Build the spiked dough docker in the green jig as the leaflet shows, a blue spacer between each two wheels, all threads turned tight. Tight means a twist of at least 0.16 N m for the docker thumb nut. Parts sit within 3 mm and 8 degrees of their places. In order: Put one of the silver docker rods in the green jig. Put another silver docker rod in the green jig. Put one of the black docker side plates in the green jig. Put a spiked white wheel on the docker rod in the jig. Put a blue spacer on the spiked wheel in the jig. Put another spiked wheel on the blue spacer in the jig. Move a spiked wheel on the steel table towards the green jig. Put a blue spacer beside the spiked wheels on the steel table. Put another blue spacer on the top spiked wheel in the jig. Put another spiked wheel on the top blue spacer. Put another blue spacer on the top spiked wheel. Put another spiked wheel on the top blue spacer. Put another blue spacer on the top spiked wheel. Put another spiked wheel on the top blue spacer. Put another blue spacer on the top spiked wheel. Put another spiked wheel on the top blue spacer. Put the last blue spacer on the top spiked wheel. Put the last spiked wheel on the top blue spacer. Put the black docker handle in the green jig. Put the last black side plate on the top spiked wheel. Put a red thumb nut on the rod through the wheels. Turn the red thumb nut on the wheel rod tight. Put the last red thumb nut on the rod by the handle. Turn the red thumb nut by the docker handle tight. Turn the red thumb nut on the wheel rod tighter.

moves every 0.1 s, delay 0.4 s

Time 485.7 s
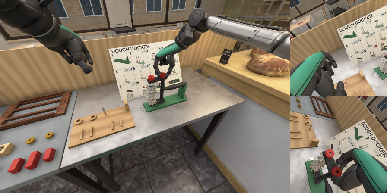C540 R518558360500600500411500546021t515529624i523565625m505564625r490540561l479539555e578523278 L455535331524597509535500406025t516481606i516425608m507456574r490460566l479460559e382521266 E510524

R500499500500517500500
R500500500500516500500r499501498l500501499
R500500500500516500500
R500500500500516500500
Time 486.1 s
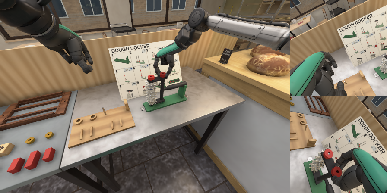C540 R518557360500600500419500559021t514529624i524565625m506565625r491541558l479540553e581520276 L455535331524597509535500406025t516481606i516425608m507456574r490460566l479460559e382521266 E510524

R500500500500516500500r500502499l500501499
R500500499500516500500e499484496
R500500499500516500500
R499500500500516500500
